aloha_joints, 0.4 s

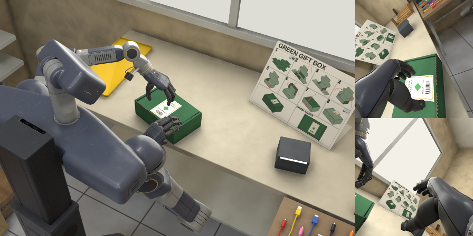R joints 46 28 -131 128 98 109 -111, 374 -102 195, 83 -24 -50, 48 -13 87, 83, tips 15 -2 125, 21 96 126, 4 96 125, -12 97 122, -27 95 107. L joints 34 87 -87 79 106 -60 -34, 535 57 143, 0 0 -100, -27 96 0, 67, tips 15 -6 124, 21 -89 125, 4 -88 125, -12 -89 122, -27 -90 109. Torso joints 512. Base. Camera -460 -661 1263, 60 38 -71, 55 -84 2
[0.599, 1.524, -1.520, 1.384, 1.855, -1.052, -0.596, 0.70, 0.015, -0.006, 0.124, 0.021, -0.089, 0.125, 0.004, -0.088, 0.125, -0.012, -0.089, 0.122, -0.027, -0.090, 0.109, 0.796, 0.497, -2.291, 2.232, 1.710, 1.894, -1.934, 0.87, 0.015, -0.002, 0.125, 0.021, 0.096, 0.126, 0.004, 0.096, 0.125, -0.012, 0.097, 0.122, -0.027, 0.095, 0.107, 0.512, 0.000, 0.000, 0.000]

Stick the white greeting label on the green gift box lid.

[0.827, 1.552, -1.439, 1.487, 1.935, -1.180, -0.690, 0.86, 0.015, 0.002, 0.124, 0.021, -0.096, 0.125, 0.004, -0.096, 0.125, -0.012, -0.096, 0.122, -0.028, -0.097, 0.107, 0.794, 0.494, -2.286, 2.237, 1.709, 1.890, -1.940, 0.86, 0.015, -0.002, 0.125, 0.021, 0.096, 0.126, 0.004, 0.096, 0.125, -0.012, 0.097, 0.121, -0.028, 0.097, 0.106, 0.511, 0.000, 0.000, 0.000]
